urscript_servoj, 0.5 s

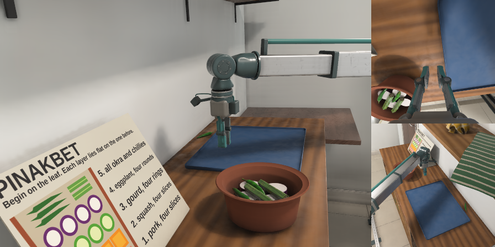R joints 50 94 213 213 -1 -95 42, 617 -675 126, -2 -1 -100, -100 3 2, 19. Torso joints 657. Base. Camera 1489 -303 447, -84 -48 -26, -48 87 -8
servoj([0.8669, 1.6466, 0.213, 0.213, -0.0199, -1.6519, 0.7281])
rq_move(205)
set_torso([0.657])
set_base([0.000, 0.000, 0.0000])

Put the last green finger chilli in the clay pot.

servoj([1.0242, 1.6285, 0.206, 0.206, -0.0325, -1.6178, 0.2181])
set_base([0.000, 0.000, 0.0001])
